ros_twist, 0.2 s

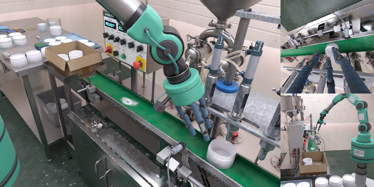R -3 -842 181, -3 -45 -89, 34 84 -43, 45. Camera -503 -657 622, 85 1 -53, 3 -100 2

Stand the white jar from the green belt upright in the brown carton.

twist: {linear: {x: -0.010, y: -0.083, z: -0.049}, angular: {x: -0.07, y: 0.53, z: 1.22}}
gripper: {position: 0.045}
